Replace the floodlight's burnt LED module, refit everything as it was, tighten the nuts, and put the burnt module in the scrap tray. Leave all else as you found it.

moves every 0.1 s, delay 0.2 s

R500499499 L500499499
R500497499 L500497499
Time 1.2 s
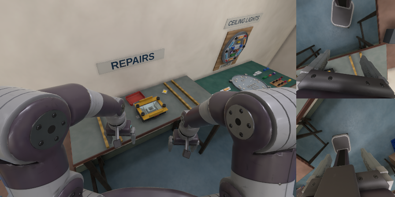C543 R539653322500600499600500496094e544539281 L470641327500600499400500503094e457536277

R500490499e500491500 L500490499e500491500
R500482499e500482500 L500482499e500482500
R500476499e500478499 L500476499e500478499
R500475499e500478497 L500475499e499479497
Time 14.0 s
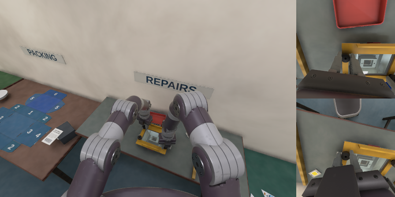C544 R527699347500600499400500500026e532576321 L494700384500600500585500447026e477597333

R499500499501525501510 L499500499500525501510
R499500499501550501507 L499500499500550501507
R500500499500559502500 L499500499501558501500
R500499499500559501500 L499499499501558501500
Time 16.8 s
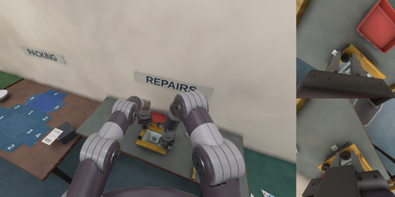C544 R527699347499600500419500441033e533576321 L494700384500600500600500508033e477597333

hold
hold
R500499499500500500467 L500499499501500500467
hold
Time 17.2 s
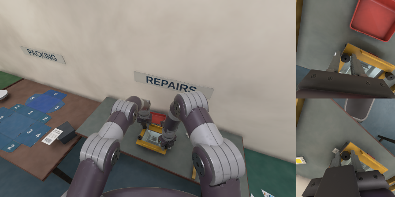C544 R527699347499600500409500458033e533576321 L494700384500600499599500489033e477597333

L499499498500500500500
hold
R500499499500496500500 L499499498500496500500
R500499499500475500500 L499499498500475500500
R500499499501452499500 L499499498500453500500
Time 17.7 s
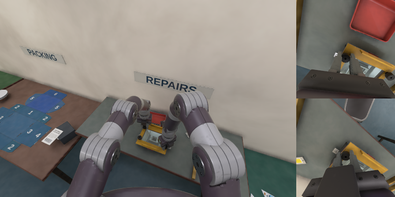C544 R527699347500600500409500458026e533576321 L494700384500600500599500488026e477597333

R500499499501443499500 L500499498500443500500
R500499499501442499500 L500499499500442499500
R500499499501441499500 L500500499500442499500
R500499500502441499500 L501500499501441499500
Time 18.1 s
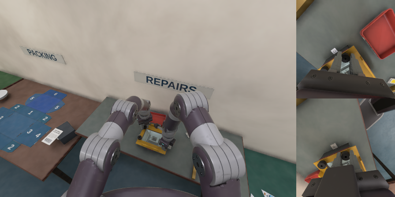C544 R527699346499600500449499414026e533576321 L494700384499600500588501547026e477597333

R500499500502442499500 L501500499501441499500
R500499500502442499500 L501500499501442499500
R500500500502441499500 L501500500501442499500
R500500500502441500500 L501500500501441499500
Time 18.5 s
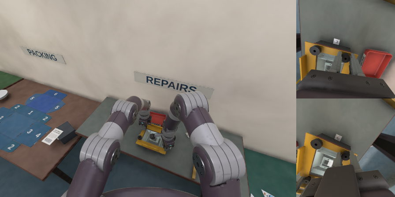C544 R527699347499600499536499407026e533576321 L494700384499600499518501598026e477597333

R500500500502442500500 L501500501502441499500
R500500500502442500500 L501500501502442500500
R500500500502442500500 L501500501502442500500
R500500500502442500500 L501500501502441500500
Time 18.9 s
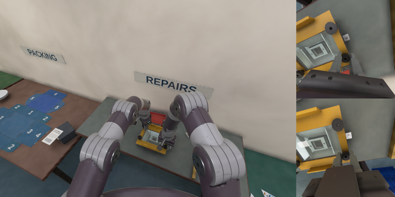C544 R527699347500600499595500470026e533577322 L494700384500600498434501576026e477597333

R499500500502441500500 L500500502502441500500
R499500500502441500500 L500500502502442500500
R499500500502442500500 L500500502502442500500
R499500500502442500500 L499500502501441500500
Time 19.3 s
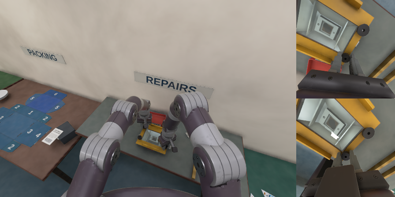C543 R527699347500600499583501556026e533577321 L494700384500600498400500496026e477597333

R499500500502442500500 L499500502501441501500
R499500500502441500500 L499500501501442501500
R499500500502441500500 L498500501501442501500
R499500500502442500500 L498500501501441501500
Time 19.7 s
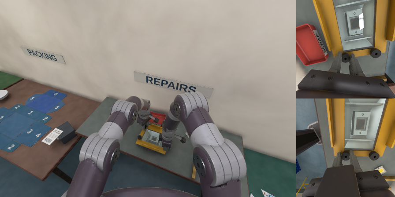C543 R527699347499600499519501598026e532577321 L494700384501600499433499426026e477597334

R499500499502442500500 L498500500501441501500
R499500499502441500500 L498500500501441500500
R499500499502441500500 L498500500501442500500
R499500499502446500500 L498500499501446500500
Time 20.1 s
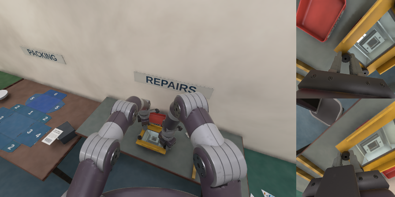C544 R527699347500600499435501576026e532577321 L494700384500600499516499401026e477597333

R499500499502467501500 L498500499501466501500
R499500499502489501500
hold
hold
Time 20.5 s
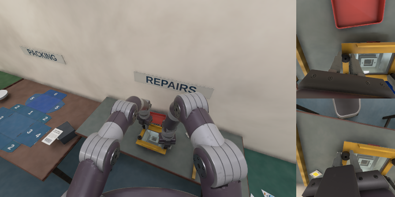C544 R527699347500600499400500501026e532576320 L494700384500600499584499446026e477597333

R500500499501525501510 L499500499501525501510
R500500499501550501507 L499500499501550501507
R499500499501558501500 L499500499500558501500
R499499499500559501500 L499499499500558501500
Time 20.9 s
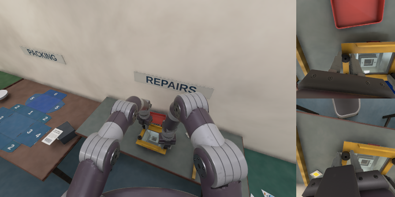C544 R527699347500600500401500515036e533576320 L494700384500600500576499435036e477597333

R500499499500559501500 L500499499500559500500
R500499500500558501500 L500499499500559500500
R500499499500558501500 L500499499500558501500
R500499499499558501500 L500499499500558501500
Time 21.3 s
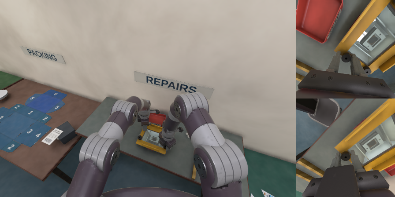C544 R527699347500600500441500581033e533576320 L494700384500600500508500400033e477597333

R500500499499558501500 L499499498500558500500
R499500499500558500500 L499499498500558500500
R499499499500558500500 L500499499500559500500
R500499498500559501500 L500499499500559501500
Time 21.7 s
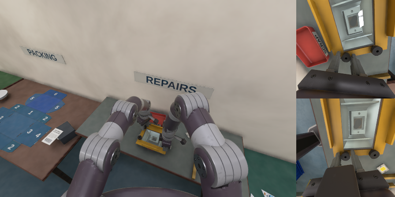C544 R527699347499600500537500593033e533577320 L494700384500600500420500440033e477597333

R500499498500559501500 L500499499500558501500
R500499499499558501500 L500499499500558500500
R500499499499558501500 L500499499500558500500
R500499499500559501500 L499499499500558501500
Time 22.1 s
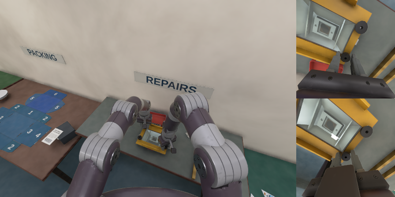C544 R527699347500600501596500529033e533576320 L494700384500600500403500526033e477597333

R499499499500559501500 L499499499500559501500
R500499499500558501500 L500499499500559501500
R500500499500558501500 L500499498500558501500
R500500499500558501500 L500499498500558500500
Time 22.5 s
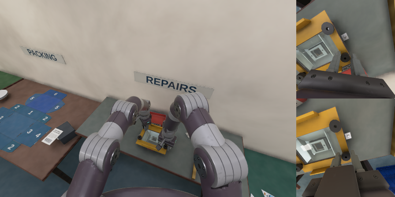C544 R527699347500600500588501453033e533576320 L494700384500600500450500586033e477597333

R500499499500558501500 L500499499500558500500
R499499499499559501500 L500499499500558501500
R499499499499559501500 L500499499500559501500
R500499499500558500500 L499499499500559500500
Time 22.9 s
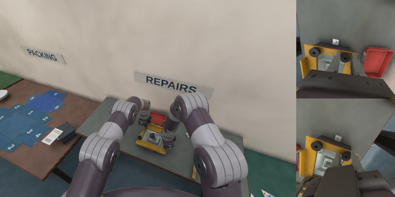C544 R527699347499600501507501400033e533576320 L494700384500600500547500589033e477597333

R500499499500558500500 L499499499500558500500
R500499498500554501500 L500499499500554500500
R500499498500533501500 L500499499500534500500
R500499499500511500500
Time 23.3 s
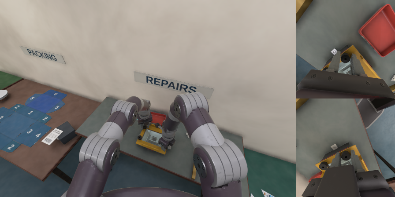C544 R527699347500600500434500425033e533576320 L494700384500600500596500529033e477597333

hold
hold
R500499499500500500467 L500499498500500500467
hold
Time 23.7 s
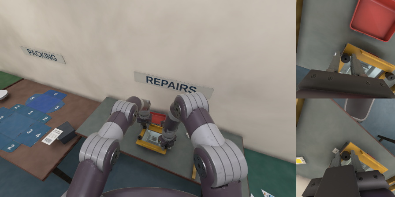C544 R527699347499600500409499458033e533576320 L494700384500600500599500488033e477597333

hold
hold
R500499499500495500500 L499499499500496500500
R500499499500475500500 L499499499500475500500
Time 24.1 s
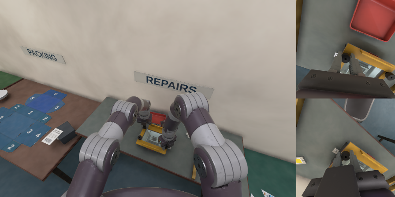C544 R527699347499600500409499458026e533576320 L494700384500600500599500488026e477597333

R500499499501453499500 L499499499500453500500
R500499499501443499500 L500499499501443500500
R500499499501442499500 L500499499501441500500
R500500499501442499500e500501499 L500499499501442499500e501498503
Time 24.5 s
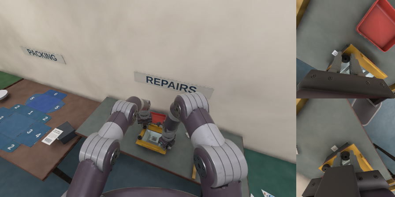C544 R527699347499600500424499435026e533576320 L494700384500600500599500515026e477597333

R500500499502441499500 L500499499501442499500
R500500500502441499500 L501499499501441499500
R500500500502441499500 L501499500501441499500
R500500500503441499500 L501499500501442499500
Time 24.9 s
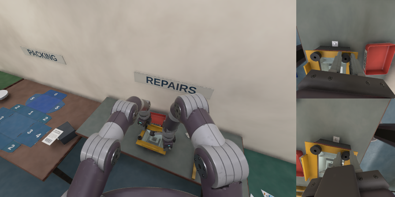C544 R527700347499600499503499400026e533577320 L494701384499600499550501586026e477597333

R500500500503442499500 L501499500501442500500
R500500500502442500500 L501499500502441500500
R500500500502441500500 L501499501502441500500
R500500500502441500500 L501499501502442500500
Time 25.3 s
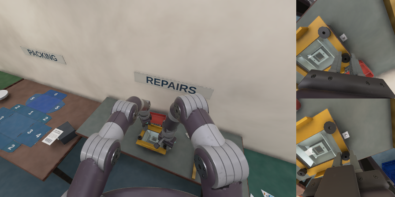C544 R527700347500600499580499440026e533578320 L494701384500600499463501593026e477598334

R500500500501442500500 L500499501502442500500
R499500500501442500500 L500499501501441500500
R499500500502442500500 L500499501501441500500
R499500500501441500500 L500499501501442500500
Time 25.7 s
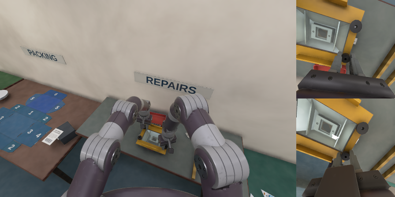C543 R527700347500600499593500536026e533578320 L494701384500600499402500518026e477598334

R499500500501441500500 L499499501501442500500
R499500500501441500500 L499500501501441500500
R499500500501442500500 L499500501501441500500
R499500500502442500500 L499500501501442500500
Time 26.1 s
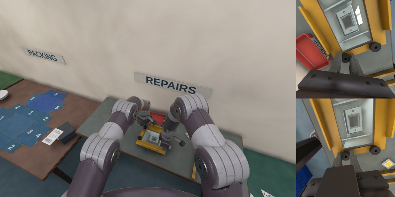C543 R527699347500600499530501596026e533578320 L494701384500600499424500435026e477598334

R499500499502441500500 L498500501501442500500
R499500499502441500500 L498500500501441500500
R499500499502442500500 L498500500501441500500
R499500499502442500500 L498500500501442500500
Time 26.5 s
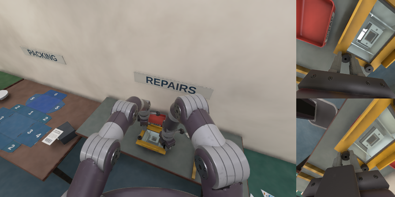C544 R527699347500600499444500583026e533578320 L494701384500600499504499400026e477598333

R499500499502445500500 L498500499501446500500
R499500499502466500500 L499500499500466500500
L499500499
L499500499501498500500
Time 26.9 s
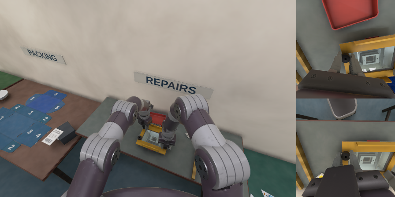C544 R527699347500600499402500519026e533578320 L494701384500600500573500432026e477598333

R499500499501500501500
hold
hold
R500499499500500500500
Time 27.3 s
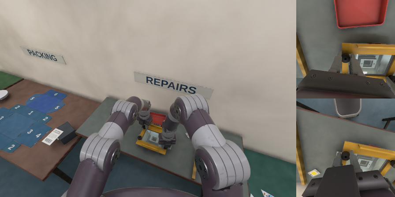C544 R527699347500600499400500499026e533578319 L494701384500600500585500448026e477597333

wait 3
R499500499501526501510 L499500499500525501510
R499500499501551501507 L499500499500550501507
R499500499500558501500 L499499499501559500500
R500500499500558501500 L499499499500559500500
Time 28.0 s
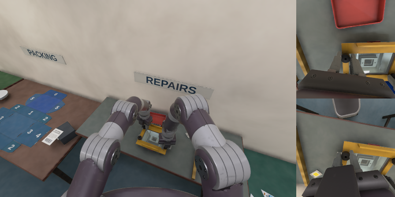C544 R527699347500600500401500515028e533578319 L494701384500600499577500436036e477598333

R500499499500558501500 L500499499500558500500
R500499498500558501500 L500499499500558500500
R500499499500559501500 L500499499500559501500
R500499499499559500500 L500499498500559501500
